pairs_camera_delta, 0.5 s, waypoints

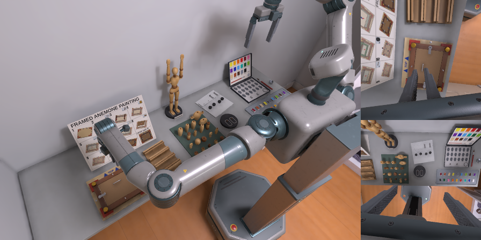R 377 -379 1044, -4 65 76, 89 -32 33, 128. L -306 200 1035, -6 65 76, 77 52 -38, 18. Base. Camera 1132, 5 -65 -76

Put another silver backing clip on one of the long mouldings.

R: position x=+0 y=+0 z=+0 | L: position x=+137 y=-141 z=+94 rotation rx=+1.1 ry=-12.5 rz=-15.8 | base forward=+0 left=+0 turn_left=+0.0
